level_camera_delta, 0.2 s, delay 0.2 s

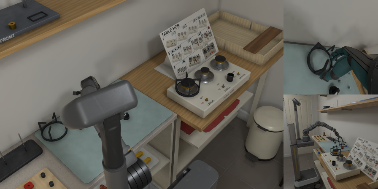R -263 1076 1178, 0 100 0, 8 0 100, 56, tips 13 5 104, 18 74 105, 3 73 105. Base. Camera 1159, -2 66 75, 100 3 0

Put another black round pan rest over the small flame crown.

R500504500500500500496t500503500i500498500m500497500 B500500500
